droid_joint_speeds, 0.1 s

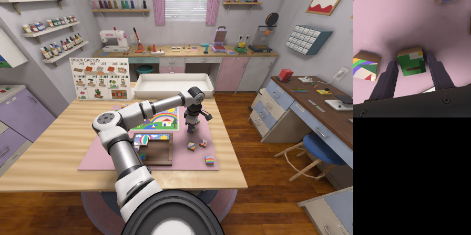R joints -39 88 90 108 91 90 -133, 705 -122 36, 0 0 -100, -90 43 0, 46. Torso joints 648. Base. Camera 251 -5 582, 70 -5 -71, -7 -100 0

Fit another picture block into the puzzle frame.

[0.00, 0.00, 0.00, 0.00, 0.00, 0.00, 0.00, 0.73, 0.000, 0.000, 0.000, 0.00]
